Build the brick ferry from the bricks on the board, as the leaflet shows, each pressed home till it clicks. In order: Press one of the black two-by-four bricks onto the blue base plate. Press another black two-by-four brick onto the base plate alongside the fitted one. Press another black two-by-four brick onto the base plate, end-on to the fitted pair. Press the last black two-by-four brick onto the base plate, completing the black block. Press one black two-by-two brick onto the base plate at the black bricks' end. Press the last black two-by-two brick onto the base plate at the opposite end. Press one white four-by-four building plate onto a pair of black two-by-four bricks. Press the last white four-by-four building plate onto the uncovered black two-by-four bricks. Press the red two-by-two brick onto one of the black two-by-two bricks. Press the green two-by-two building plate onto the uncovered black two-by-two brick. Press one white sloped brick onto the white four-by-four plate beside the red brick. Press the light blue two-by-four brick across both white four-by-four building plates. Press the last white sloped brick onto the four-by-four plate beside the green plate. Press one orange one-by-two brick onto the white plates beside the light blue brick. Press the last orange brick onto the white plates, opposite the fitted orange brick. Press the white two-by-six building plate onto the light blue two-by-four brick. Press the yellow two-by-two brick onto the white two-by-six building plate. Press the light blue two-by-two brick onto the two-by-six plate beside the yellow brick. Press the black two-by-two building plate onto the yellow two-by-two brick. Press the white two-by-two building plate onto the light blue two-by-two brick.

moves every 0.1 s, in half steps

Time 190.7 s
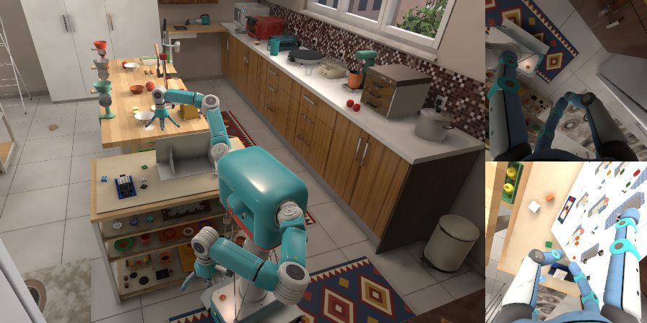C534 R396732671500600499509499400016t500485623i592500612m500515623r407500611e465690659 L484753429500600500535500406000t500505623i587500616m500495622r414500616e546711397

B431498525
B432498525
B434497527
B439496521
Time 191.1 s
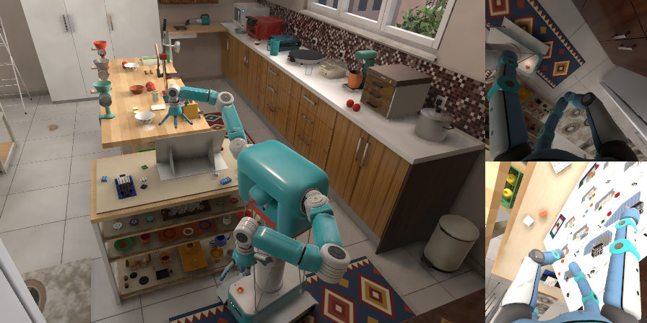C534 R414730676500600500515500401016t500485623i592500612m500515623r407500611e483689670 L515753440500600500540500409000t500505623i587500616m500495622r414500616e580711413

B445495514
R501504502 B452494512
B461494504
B470493494
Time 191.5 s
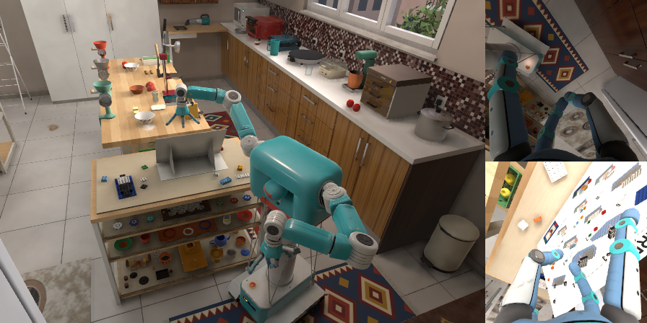C534 R423731679500600500521500402016t500485623i592500612m500515623r407500611e493689677 L539753449500600500546500411000t500505623i587500616m500495622r414500616e607711427

B479493488
B488493486
hold
R501500497
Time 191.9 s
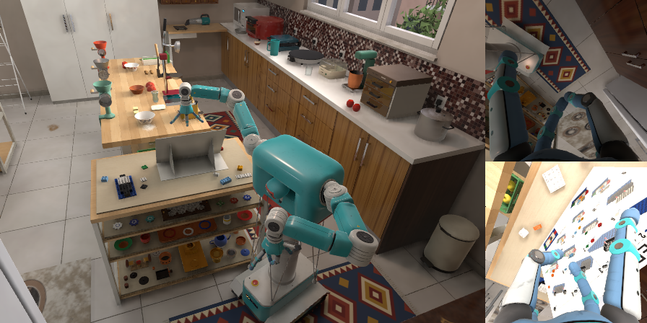C534 R427732685500600500519500402016t500485623i592500612m500515623r407500611e500689682 L538753452500600500544500410000t500505623i587500616m500495622r414500616e609711430

hold
hold
hold
hold
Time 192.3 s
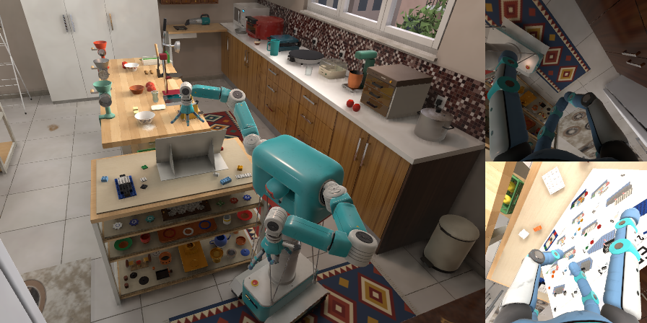C534 R428731685500600500519500402016t500485623i592500612m500515623r407500611e501689682 L538753453500600500544500410000t500505623i587500616m500495622r414500616e609711430

hold
hold
hold
R503502498 B500500500
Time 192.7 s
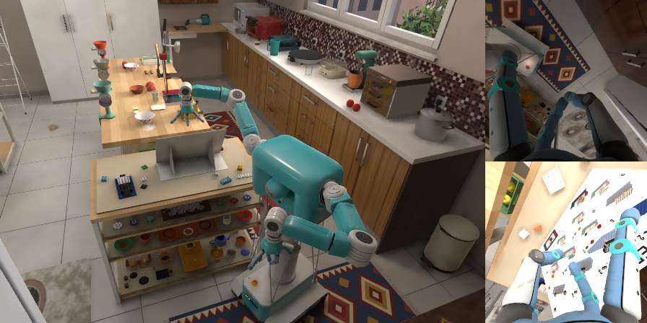C534 R428731685500600500519500402016t500485623i592500612m500515623r407500611e501689682 L538753452500600500544500410000t500505623i587500616m500495622r414500616e609711430

R505512504500502500500
R504526511500506500500
R508552525500510500500
R510574538500512500500
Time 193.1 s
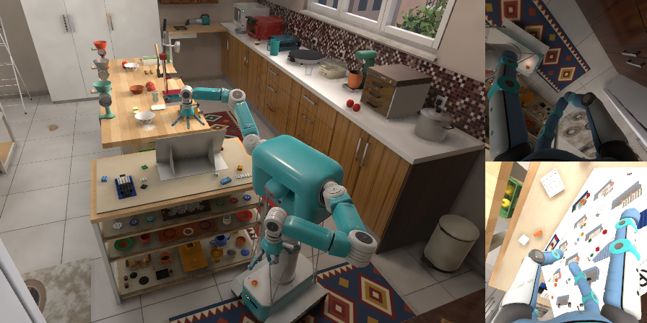C534 R429740689500600500514500401016t500485623i592500612m500515623r407500611e502689683 L538753452500600500544500410000t500505623i587500616m500495622r414500616e608711429

R511584547500512500500
R512586553501512502500
R514586556501514502500
R514584556500514500500e470530504
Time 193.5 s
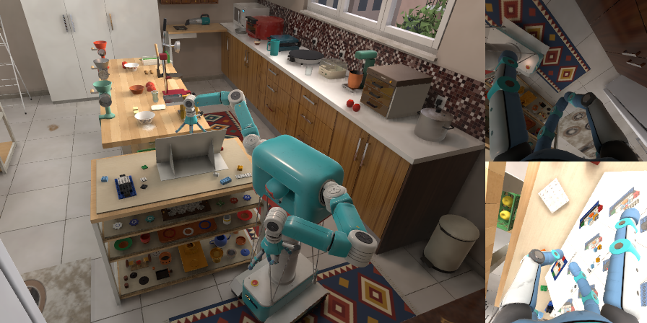C534 R431759701500600500504500400016t500485623i592500612m500515623r407500611e503690683 L538753453500600500544500410000t500505623i587500616m500495622r414500616e609711430

R513584555500512500500
R512586553500512500500
R515586554500514500500
R516582551500514500500
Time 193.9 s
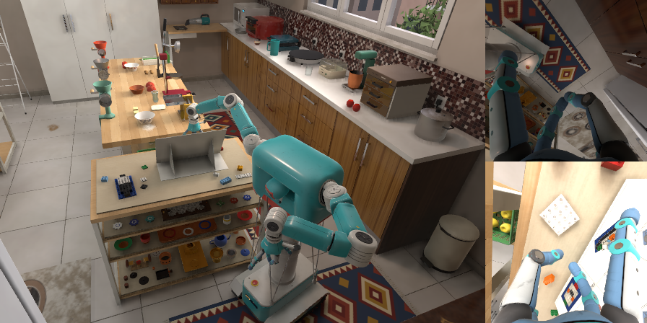C534 R434777714500600499494499400016t500485623i592500612m500515623r407500611e498695684 L538753453500600500544500410000t500505623i587500616m500495622r414500616e609711430

R516570544500514500500
R514552536500512500500
R511532523500510500500
R509518511
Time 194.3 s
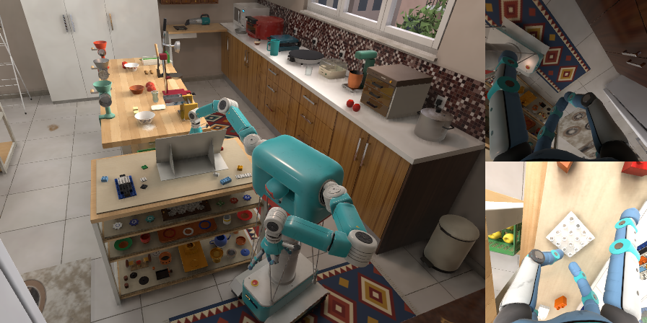C534 R435788722500600499486499401016t500485623i592500612m500515623r407500611e490700682 L538753453500600500544500410000t500505623i587500616m500495622r414500616e609711430

R511508498
R509500492500502500500
R510496490
hold
R510498490
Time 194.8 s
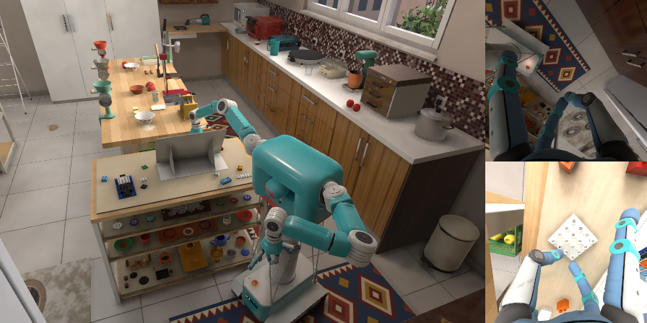C534 R435789723500600499485499401016t500485623i592500612m500515623r407500611e489701682 L538753453500600500544500410000t500505623i587500616m500495622r414500616e609711430

R513504490
R516512491
R517520493
R515522494
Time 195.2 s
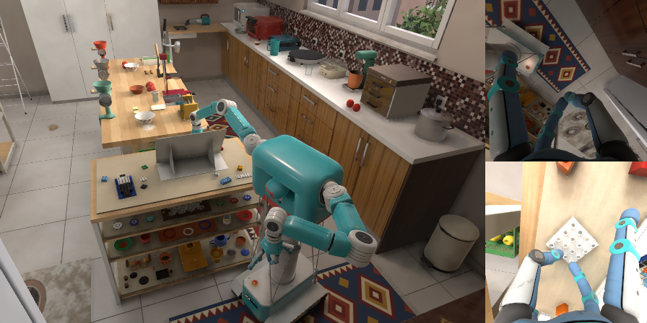C534 R436792723500600499485499401016t500485623i592500612m500515623r407500611e487702681 L538753453500600500544500410000t500505623i587500616m500495622r414500616e609711430

R511516491503502501500
R510508490
R510500490500500500500
hold
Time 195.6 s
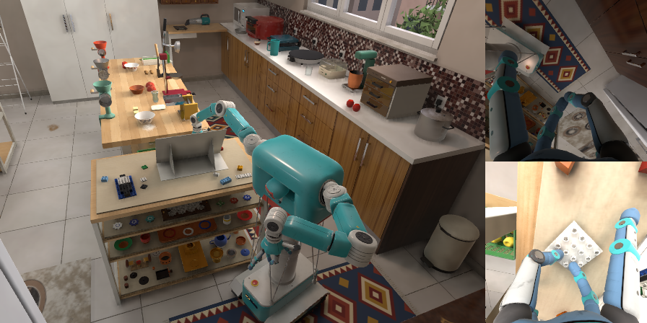C534 R437795724500600500485500401016t500486623i592500612m500515623r407500611e486703681 L538753452500600500544500410000t500505623i587500616m500495622r414500616e609711430

R509496488
Rt500504500m500496500r497500497
Rt500505500m500495500
hold
Rt500503499m500496498r497500497
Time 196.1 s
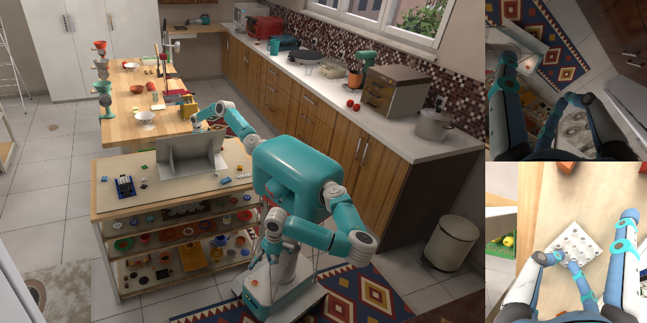C534 R437795724500600500485500401010t500489623i592500612m500512623r407500612e486703681 L538753452500600500544500410000t500505623i587500616m500495622r414500616e609711430

Rt500507496i502500499m500490495r499500499
Ri499500501r502500501
Rt500506497i497500502r503500502
Ri495500503r503500502
Ri496500503r501500501
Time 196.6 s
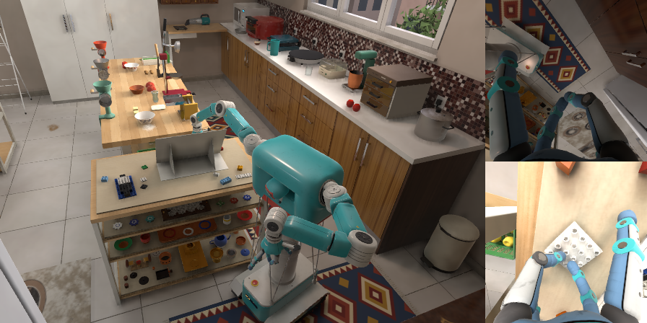C534 R437795724500600500485500401008t500490623i589500615m500511623r414500617e486703681 L538753452500600500544500410000t500505623i587500616m500495622r414500616e609711430

Ri494500504
hold
R510494485
R509490483i496500502
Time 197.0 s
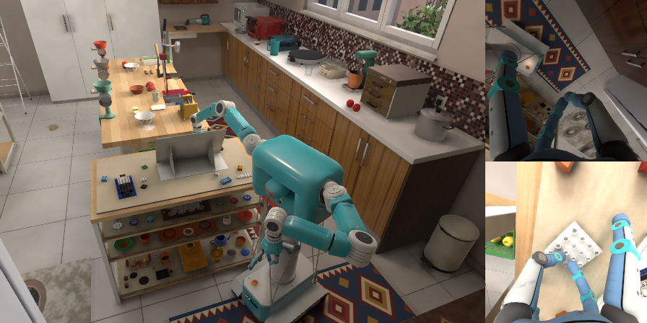C534 R437795723500600500485500401008t500490623i584500618m500511623r413500616e486703681 L538753453500600500544500410000t500505623i587500616m500495622r414500616e609711430

R506482483500496500500
R504466479500494500500
R501452474500492500500i497500501r501500500
R496436470500492500500e503486498
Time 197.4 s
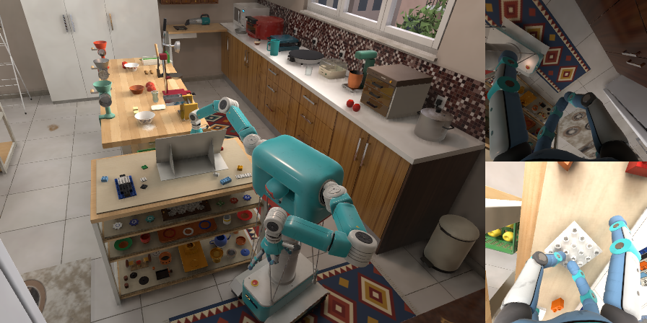C534 R435787720499600500491500400008t500490623i580500619m500511623r414500617e491700682 L538753453500600500544500410000t500505623i587500616m500495622r414500616e609711430

R495424468499492498500
R494420469499492498500r504500502
R492418470498492501500r506500503
R492418470498492501500
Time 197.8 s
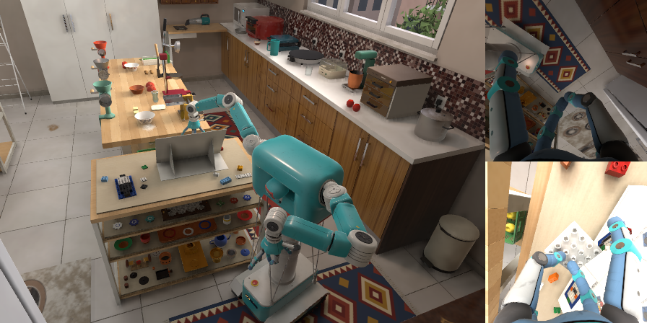C534 R432770715499600500497500400008t500490623i579500620m500511623r418500618e496694683 L538753453500600500544500410000t500505623i587500616m500495622r414500616e609711430

R490418471500492500500
R490420471500492500500
R492420470500490500500
R493420472498490501500
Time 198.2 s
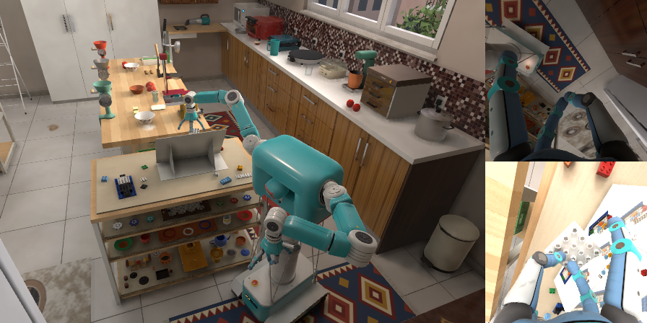C534 R429752709499600501504501400008t500490623i579500620m500511623r420500619e499690682 L538753453500600500544500410000t500505623i587500616m500495622r414500616e609711430

R494422478498492501500
R497442483500494500500
R499466487500496500500
R500484493
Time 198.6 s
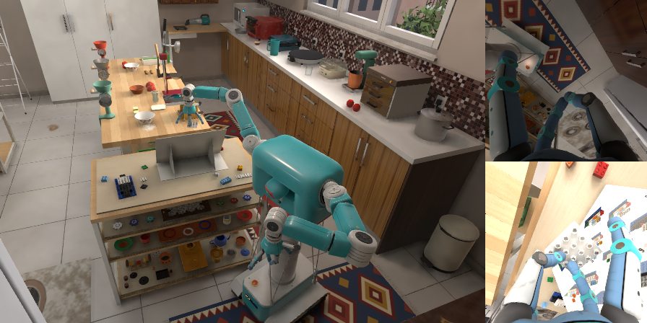C534 R428741706499600500508500400008t500490623i579500620m500511623r420500619e499688681 L538753452500600500544500410000t500505623i587500616m500495622r414500616e609711430

hold
hold
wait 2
R505500497
R506498494
